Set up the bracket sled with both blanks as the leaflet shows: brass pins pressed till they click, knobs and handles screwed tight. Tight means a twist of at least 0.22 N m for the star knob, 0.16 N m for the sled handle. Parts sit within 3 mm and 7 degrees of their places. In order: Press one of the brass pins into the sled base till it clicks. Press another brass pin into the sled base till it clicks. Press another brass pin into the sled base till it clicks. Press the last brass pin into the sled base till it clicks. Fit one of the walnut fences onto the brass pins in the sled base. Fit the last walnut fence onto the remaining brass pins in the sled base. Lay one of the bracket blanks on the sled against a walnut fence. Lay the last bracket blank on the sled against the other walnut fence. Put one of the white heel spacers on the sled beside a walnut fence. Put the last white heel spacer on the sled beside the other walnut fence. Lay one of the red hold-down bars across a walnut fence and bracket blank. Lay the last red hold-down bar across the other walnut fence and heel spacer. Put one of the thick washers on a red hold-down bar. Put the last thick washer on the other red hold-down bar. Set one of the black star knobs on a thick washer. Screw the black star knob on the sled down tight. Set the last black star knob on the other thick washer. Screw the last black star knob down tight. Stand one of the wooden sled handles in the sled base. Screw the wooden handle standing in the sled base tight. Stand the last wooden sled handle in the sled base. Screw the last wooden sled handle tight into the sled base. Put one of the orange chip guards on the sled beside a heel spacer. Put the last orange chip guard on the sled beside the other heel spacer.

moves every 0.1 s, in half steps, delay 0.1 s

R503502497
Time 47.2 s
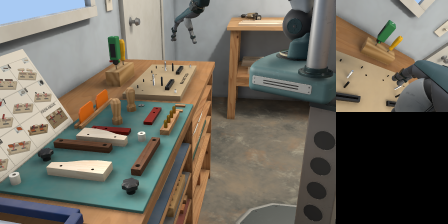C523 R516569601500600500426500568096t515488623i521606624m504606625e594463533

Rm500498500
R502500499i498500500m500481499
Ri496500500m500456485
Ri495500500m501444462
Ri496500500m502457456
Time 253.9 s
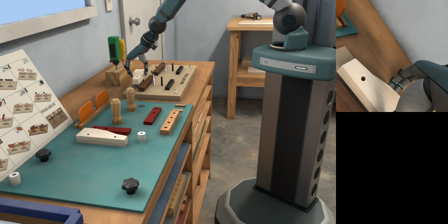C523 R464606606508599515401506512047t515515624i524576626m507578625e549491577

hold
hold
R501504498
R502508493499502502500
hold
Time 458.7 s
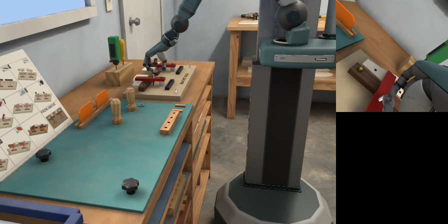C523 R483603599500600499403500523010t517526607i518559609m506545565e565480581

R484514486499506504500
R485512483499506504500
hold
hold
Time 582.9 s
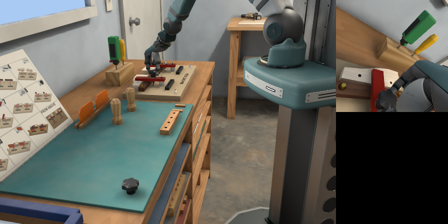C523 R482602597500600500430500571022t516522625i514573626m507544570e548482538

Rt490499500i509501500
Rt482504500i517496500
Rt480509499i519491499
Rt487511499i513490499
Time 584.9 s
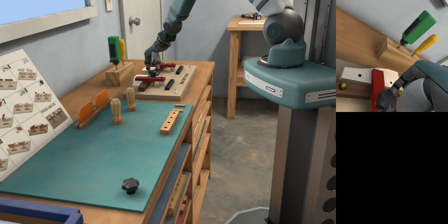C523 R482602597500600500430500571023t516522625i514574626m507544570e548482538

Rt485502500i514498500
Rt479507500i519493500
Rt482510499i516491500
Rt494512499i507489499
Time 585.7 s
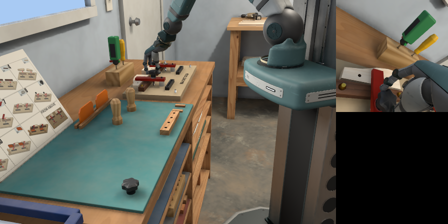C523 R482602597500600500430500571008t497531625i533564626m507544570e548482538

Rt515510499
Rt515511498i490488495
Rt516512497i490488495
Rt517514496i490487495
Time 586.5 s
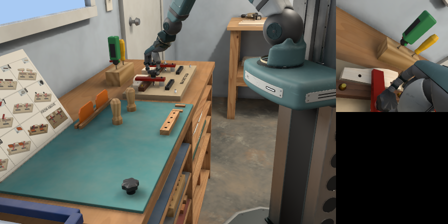C523 R481602597500600500430500571019t510524625i517570626m507544570e548482538

Rt506498500i497504500
Rt505496500i498505500
Rt499498500i502503500
Rt489500500i511500500
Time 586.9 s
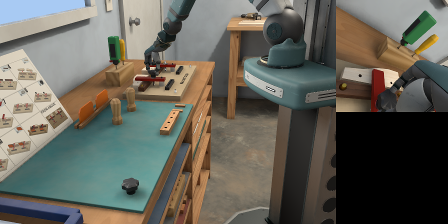C523 R481602597500600500430500571023t516521625i514574626m507544570e548482538

Rt481505500i518495500
Rt481510499i519491500
Rt489511499i511490499
Rt501514499i500487498
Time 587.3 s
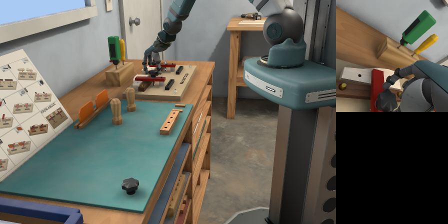C523 R482602597500600500430500571017t496525625i534570626m507544570e548482538

Rt510516500i492484497
Rt513516499i490484496
Rt515510500i492488496
Ri492488496
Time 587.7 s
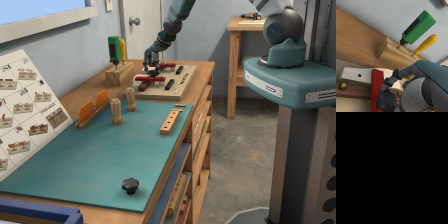C523 R482602597500600500430500571007t496532624i532563626m507544570e548482538

Rt516510498i491488495
Rt517511497i490489495
Rt518512497i490488495
Rt519513496i491487495
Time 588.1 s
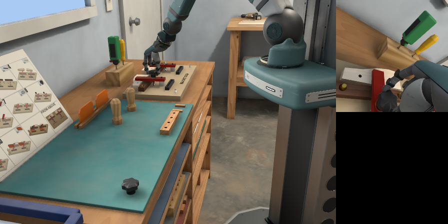C523 R481602597500600500430500571012t499529624i527566625m507544570e548482538

Rt519515496i492486496
R512498507t519517496i494485496
hold
Rt511498500i496503500
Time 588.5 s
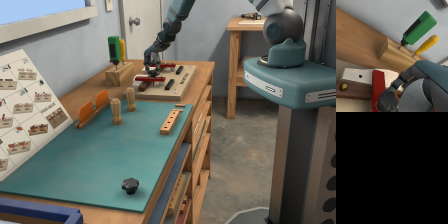C523 R481602597500600500430500571017t505524624i518569626m507544570e548482538

Rt510495500i497506500
Rt506496500i499505500
Rt495499500i507502500
Rt484503500i515497500
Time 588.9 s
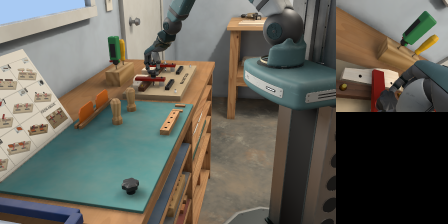C523 R481602597500600500430500571024t516520624i514575626m507544570e548482538

Rt480508500i519492500
Rt485510499i514491499
Rt496512500i505489499
Rt507516499i495486497
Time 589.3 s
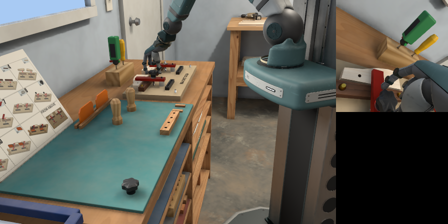C523 R482602597500600500430500571014t495527624i535567626m507544570e548482538

Rt512517499i490483496
Rt514511500i491488496
Rt515510500
Rt516510499i492488496
Rt517511498i491489495
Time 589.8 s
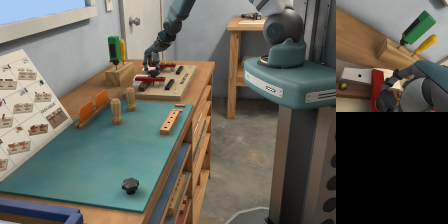C523 R482602597500600500430500571008t497531624i531564625m507544570e548482538

Rt518511497i490489495
Rt520512497i490489495
Rt521513497i491488496
Rt522515497i493487496
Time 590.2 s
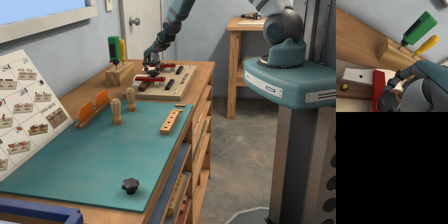C523 R481602597500600500429500571012t498528623i525566625m507544570e548482538

hold
Rt516514497i497487497
Rt515506499i496496499
Rt515496501i495505500
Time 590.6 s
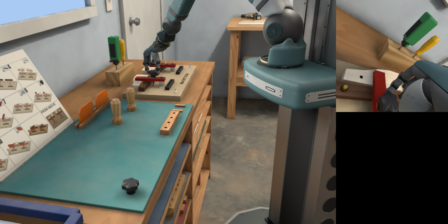C523 R481602597500600500429500571016t501525623i519568625m507544570e548482538

Rt514495501i496507500
hold
Rt501498500i500503500
Rt499499500i501501500
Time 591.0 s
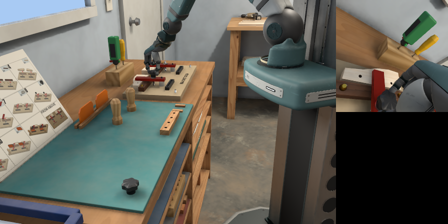C523 R481602597500600500430500571025t516520624i514575626m507544570e548482538

hold
Rt500499500m500500501
Rt500499500i501499500m500499504
hold
Rt499505500i500494500
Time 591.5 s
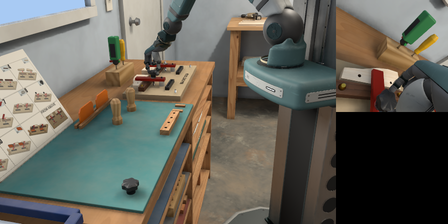C523 R482602597500600500430500571026t515519624i515576626m507544573e548482538

Rt500505500
Ri500494500
Rt500499500i500498499
Rt500505499i501493498m500500499
Rt501511498i502487497m500500497
Rt501516496i502483496
Rt501515497m500500497
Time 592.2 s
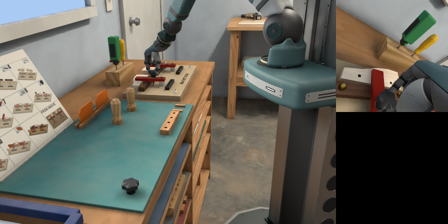C523 R482602597500600500430500571019t515523624i515571625m507543572e548482538

Rm500500497
Rm500500497
Rm500500497
Rm500500497
hold
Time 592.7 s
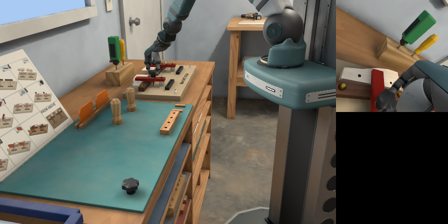C523 R482602597500600500430500571019t515523624i515570625m507543568e548482538

Rm500500497
hold
hold
Rm500501498
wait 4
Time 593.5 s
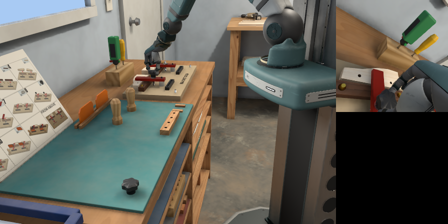C523 R482602597500600500430500571019t515523624i515571625m507545563e548482538

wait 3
Rt501509498i501492498m500500501
Rt500496500i500504500m500500502
R509498504t498495500i502505500m500500503
Rt491497500i508502500m500500503
Rt484503500i515497500m500500503
Rt481508500i518492500
Rt487510500i512491500
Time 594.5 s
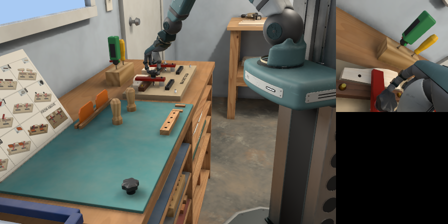C523 R482602597500600500430500571024t507520624i523574625m507544567e548482538

Rt498512500i503489499m500500501
Rt508516499i494485497
Rt513517499i491483496m500500501
Rt515510500i492487497m500500501
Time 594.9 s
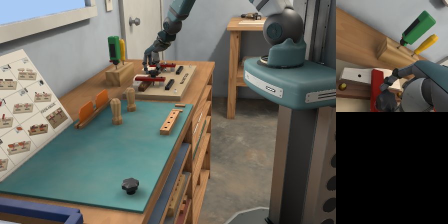C523 R482602597500600500430500571008t496531624i534563625m507544568e548482538

Ri491488496
Rt515510498i490488495
Rt516511497i490488494m500500501
Rt517512497i490488495
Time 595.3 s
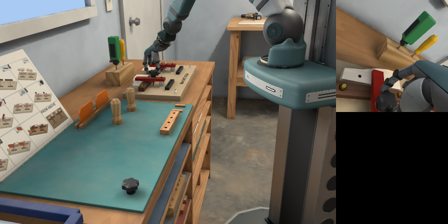C523 R481602597500600500430500571010t499529625i531563625m507544569e548482538

R513500509t518514496i491488495
Rt519515496i491488496
Rt519516496i492486496
hold
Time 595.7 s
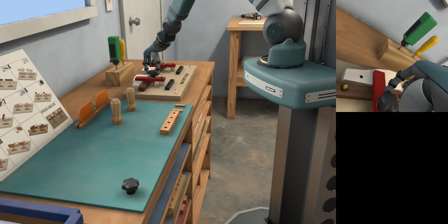C523 R481602597500600500429500571015t502526624i523568625m507544570e548482538

Rt514497501i494503500
Rt514495501i496505500
Rt511495500i497505499
Rt497497499i504502499
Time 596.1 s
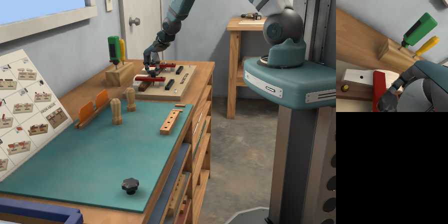C523 R481602597500600500429500571021t514522624i515573626m507544570e548482538

Rt486501500i513499500
Rt480507500i519494500
Rt481510500i516491500
Rt492511500i508489499
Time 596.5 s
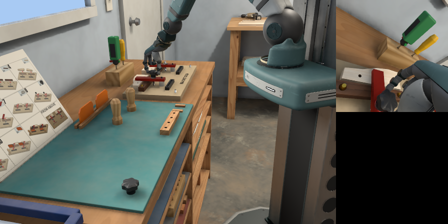C523 R482602597500600500430500571023t504521624i526573625m507544570e548482538

Rt504514500i498487498
Rt512517499i491484496
Rt515511500
Ri491488496
